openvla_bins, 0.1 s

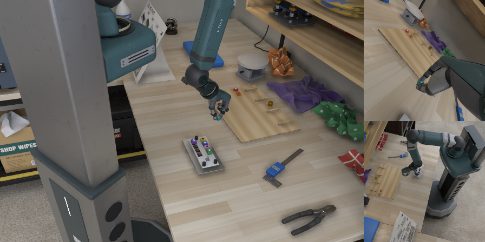R 136 -20 1195, -1 81 59, 86 -29 42, 3, tips 15 35 124, 16 60 126, 7 44 63. Base. Camera 761, 2 -81 -59

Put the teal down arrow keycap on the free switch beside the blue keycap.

117 137 115 129 133 132 1 128 128 128 128 128 128 128 128 128 128 128 128
